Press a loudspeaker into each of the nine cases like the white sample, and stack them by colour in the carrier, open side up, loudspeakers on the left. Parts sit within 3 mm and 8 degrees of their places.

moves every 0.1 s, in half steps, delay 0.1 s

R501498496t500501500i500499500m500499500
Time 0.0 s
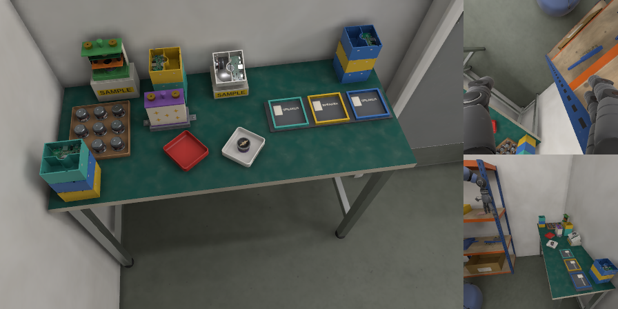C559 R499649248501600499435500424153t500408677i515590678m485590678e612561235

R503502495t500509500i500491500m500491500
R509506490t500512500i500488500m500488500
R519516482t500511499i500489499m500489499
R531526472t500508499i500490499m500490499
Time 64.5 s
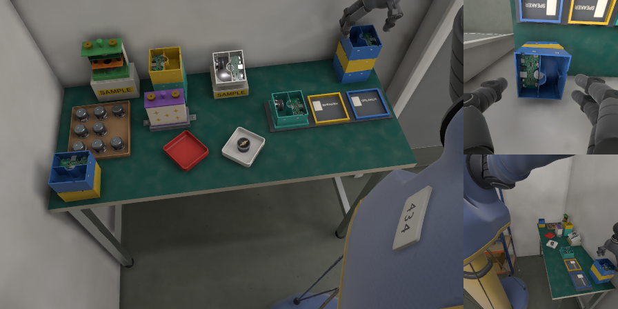C559 R599696486498599515401499488112t500432677i515566678m485567678e672543420

R497546497500502498500e482530524
R497540497
R499526498
hold
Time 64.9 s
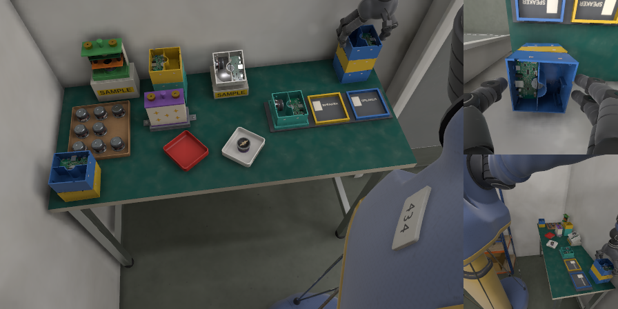C559 R599705486499599515401500489112t500432677i515566678m485567678e669547424

R499500498
R499498498
hold
Rt500507500i500497500m500497500
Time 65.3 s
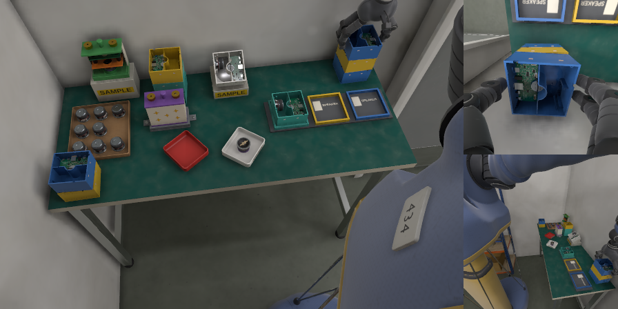C559 R599706486499599516401500489112t500432677i515566678m485567678e668548424

Rt500508500i500489500m500489500
Rt500506500i500489500m500489500
Rt500507500i500496500m500496500
Rt500502500
Rt500499501i500498500m500497500
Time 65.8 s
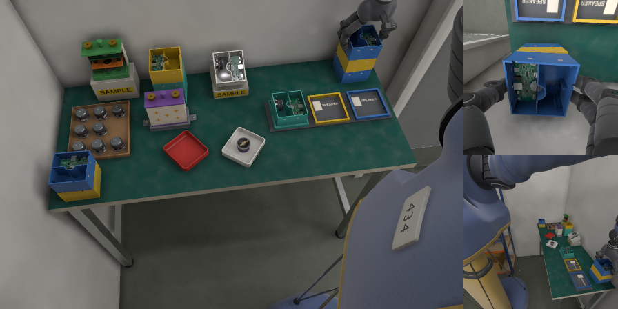C559 R599706486499599516401500489096t500439677i515557678m485557678e668548424

Rt500503501i500492500m500492500
Rt500508501i500490500m500490500
R499496498t500509500i500493500m500493500
R499488496500498500500t500513499i500490499m500490499
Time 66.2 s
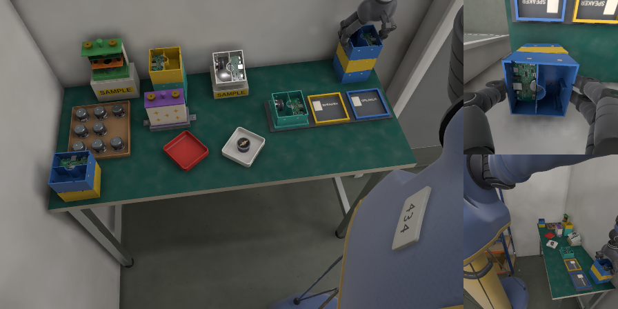C559 R599706486499599516401500489094t500439677i515555678m485555678e668548424

R496480491500494500500
R485474476498484500500t500513499i500489499m500489499
R473472459497470497500
R460476435495452495500e493486504
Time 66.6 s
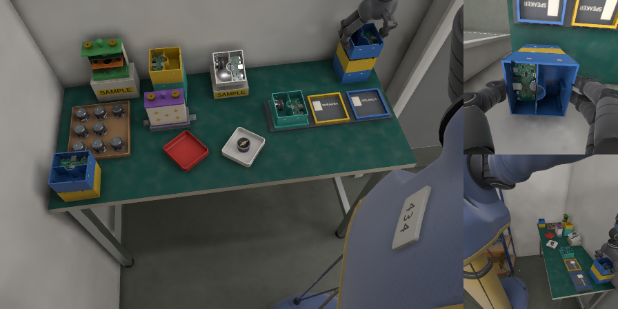C559 R598703484498599515401500484092t500440677i515554678m485555678e669546423

R446484413495436495500t500512500i500491500m500491500e488490509
R438496399493424494500e479492518
R435506392493420494500t500511500e471496526
R433512392493418496500t500512500e466502531
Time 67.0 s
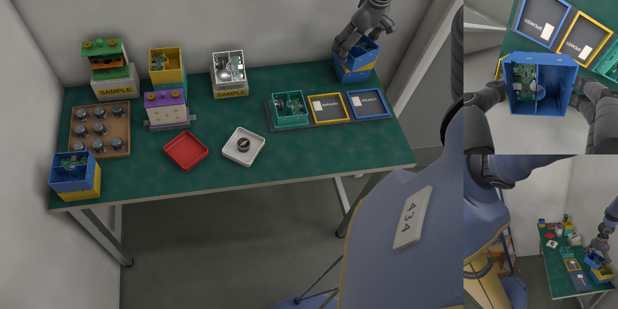C559 R588700467496599510418503443093t500440677i515554678m485555678e667542424

R433516392492418498500e461508536
R435520390494418501500e461514536
R434522390493418503500e453522540
R435526392495418503500e446528545
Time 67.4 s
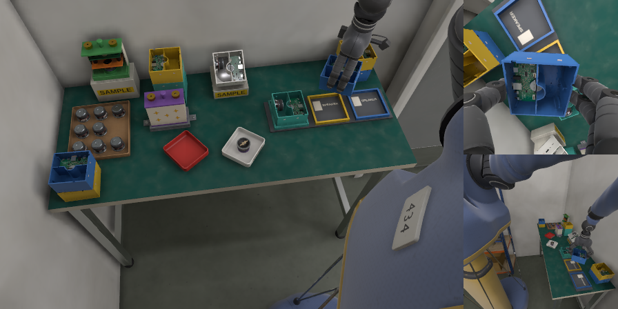C559 R575704444494600503465501406093t500440677i515554678m485555678e659543431

R436530395495420503500e443534548
R436534395497420505500e435542550
R438538395496422507500e428546551
R441542400496426507500e425552550
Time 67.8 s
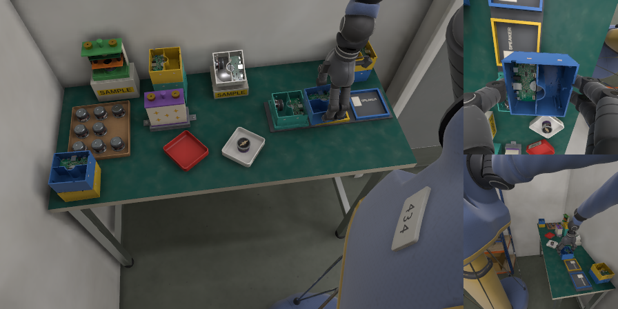C559 R561711421492600496523498403093t500440677i515555678m485555678e647550441

R446546407498432508500
R456554426498444508500
R470560446499460506500
R485556470499478504500
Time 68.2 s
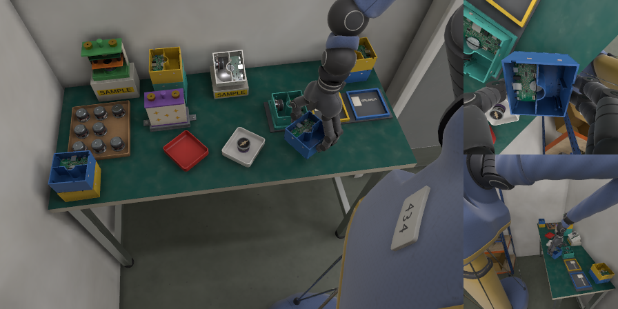C559 R550722402490599490567499426093t500440677i515555678m485555678e629562451

R493548484500490502500
R501532494
R501516496
R502504499
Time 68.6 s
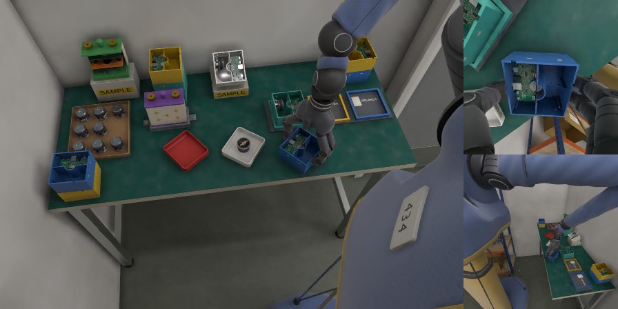C559 R548733398490599488575500434093t500440677i515555678m485555678e618569455

hold
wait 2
Rt500506500i500495500m500495500
R500496498t500499500i500499500m500499500
Rt500498500i500502500m500502500
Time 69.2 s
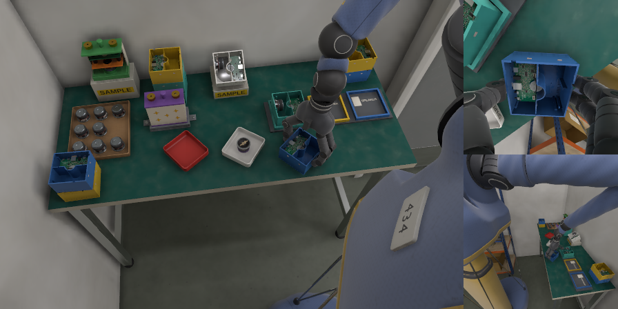C559 R548733398490599488575500433094t500439677i515555678m485555678e618569456

R500494498t500498500i500503500m500503500
R500486498t500497500i500504500m500504500
R500476498t500493500i500509500m500509500
R501462496t500495500i500509500m500509500
R499452496
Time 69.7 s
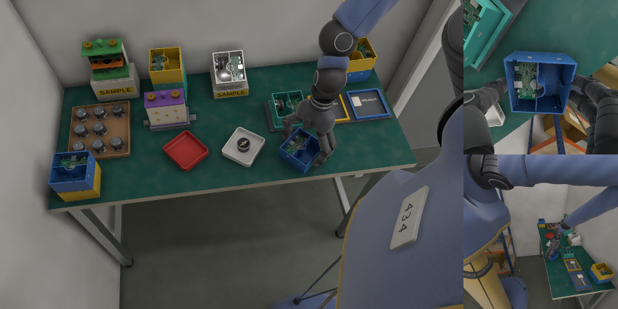C559 R548731398490599488575500433103t500434677i515560678m485560678e620568455

R499458496
R499470498
R500484498
hold
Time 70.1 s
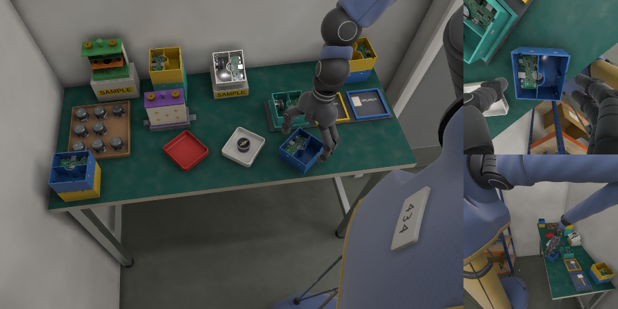C559 R548723398490599488575500433112t500432677i515566678m485566678e624564453

hold
hold
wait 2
R503496497
hold
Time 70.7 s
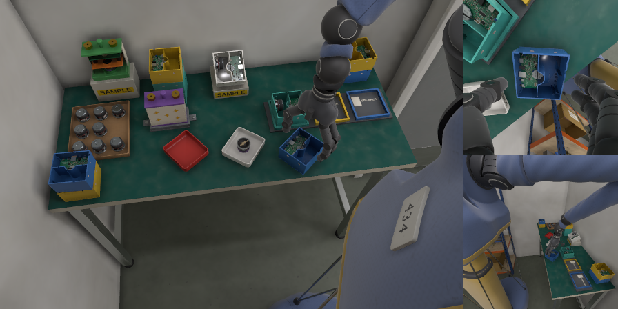C559 R548722398490599488575500433112t500432677i515566678m485566678e625564453

hold
hold
R490490500t500510500i500492500m500492500e507502497
R475480500t500514500i500489500m500489500e500506500
R452466503500498498500i500489500m500488500e488514505
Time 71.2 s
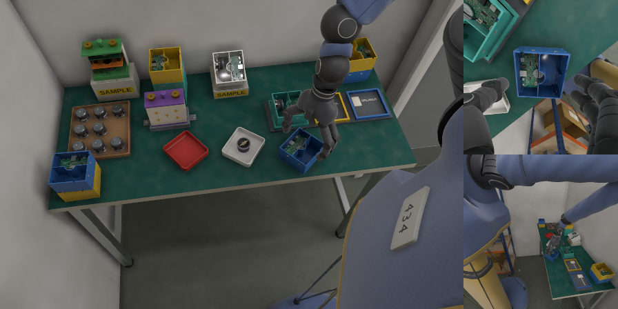C559 R546721398490599488575500433103t500437677i515562678m485562678e625564453

R433454507i500489500m500488500
R409442509502498499500t500503500i500488500m500488500
R397438511502498499500t500503500i500488500m500488500
R388436513502496499500t500506500i500488500m500488500
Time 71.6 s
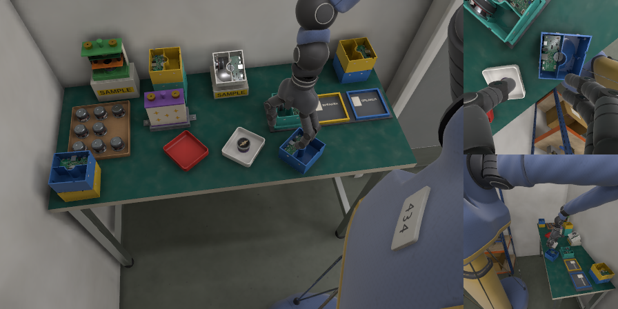C559 R531711400491599489576500434079t500446677i515548678m485547678e620567455

R386440514505496497500t500511500i500488500m500488500
R384446514t500512500i500488500m500488500
R381452515504498499500t500512500i500494500m500495500
R379458515503498497500t500512500i500495500m500496500
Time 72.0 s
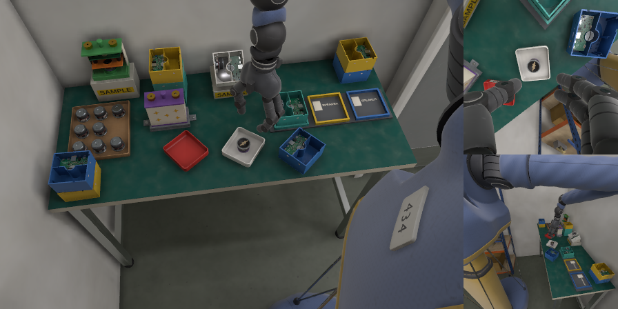C559 R507700404492599491577500436054t500458677i515534678m485533678e603574459

R377464514505496497500t500503499i500496499m500496499
R377472514t500503500i500498500m500498500e387518508
R377478516504498499500t500503499i500498499m500498499e388510504
R375484516504498499500t500508499i500495499m500496499
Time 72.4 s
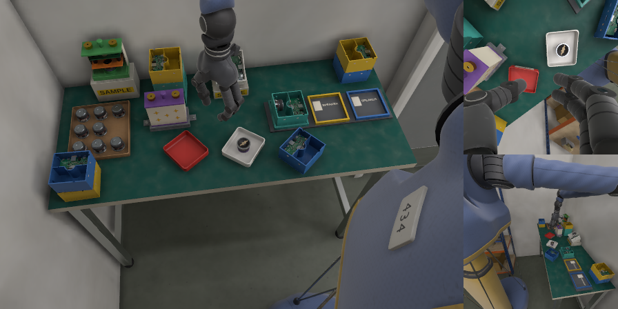C559 R481693407494600492578500438043t500465676i515530678m485530678e580579462

R375492516505496497500t500501500i500499500m500499500
R375502516504496499500t500503500i500497500m500497500
R375508516504498499500t500498501i500503501m500502501
R379516517504498499500e388516478
